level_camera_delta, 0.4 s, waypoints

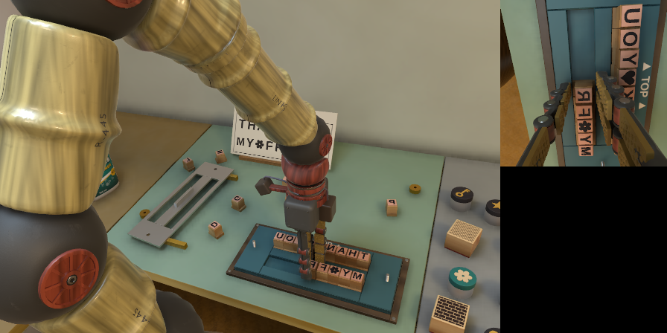R 43 632 565, 0 100 -1, 42 1 91, 32. Base. Camera 675, -7 57 82, 99 11 0

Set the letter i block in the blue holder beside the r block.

R497461536500501500500 B500500500
